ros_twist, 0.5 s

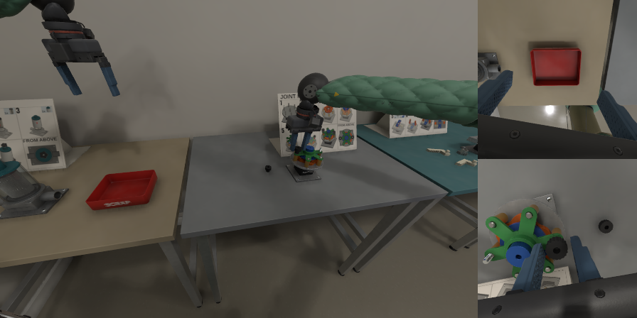R 701 -107 134, -1 0 -100, -33 94 0, 35. L 555 523 343, 0 1 -100, 11 -99 -1, 110. Base. Camera 147 19 451, 80 15 -58, 19 -98 0

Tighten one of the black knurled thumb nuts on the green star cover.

right_twist: {linear: {x: -0.001, y: -0.001, z: 0.002}, angular: {x: 0.01, y: -0.01, z: 0.43}}
right_gripper: {position: 0.035}
left_twist: {linear: {x: 0.000, y: 0.000, z: 0.000}, angular: {x: 0.00, y: 0.00, z: 0.00}}
left_gripper: {position: 0.110}
cmd_vel: {linear: {x: 0.000, y: 0.000}, angular: {z: 0.000}}
